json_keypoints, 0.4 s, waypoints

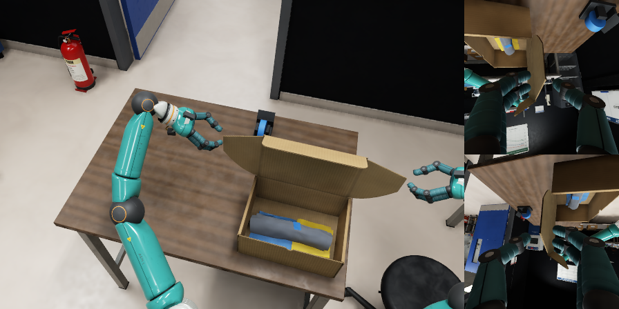R 595 -309 316, 24 78 -58, -97 19 -14, 34, tips 0 -26 145, 12 25 146, -12 25 146. L 599 271 314, 23 -78 -58, 97 18 14, 35, tips 0 27 145, 12 -25 147, -12 -25 147. Base. Camera -82 41 1184, 58 15 -80, 27 -96 1
{"right": {"points": [566.3, -402.5, 385.1, 621.2, -313.9, 319.7, 568.6, -303.4, 312.2], "thumb": [0.0, -26.2, 145.3], "index": [11.5, 25.4, 146.4], "middle": [-11.5, 24.9, 146.4]}, "left": {"points": [571.8, 365.3, 383.4, 626.0, 276.3, 317.7, 572.7, 266.3, 310.2], "thumb": [0.0, 26.6, 145.3], "index": [11.5, -25.2, 146.9], "middle": [-11.5, -25.4, 146.9]}, "base": [0.0, 0.0, 0.000]}

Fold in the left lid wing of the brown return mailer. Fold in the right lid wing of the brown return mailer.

{"right": {"points": [571.5, -378.8, 364.3, 623.9, -289.3, 299.3, 577.0, -279.9, 292.4], "thumb": [0.0, -23.2, 145.3], "index": [11.5, 22.2, 146.4], "middle": [-11.5, 21.9, 146.4]}, "left": {"points": [578.3, 340.3, 362.4, 628.8, 250.2, 297.0, 583.6, 241.7, 290.4], "thumb": [0.0, 23.2, 145.5], "index": [11.5, -20.5, 146.8], "middle": [-11.5, -21.1, 146.9]}, "base": [0.0, 0.1, 0.000]}
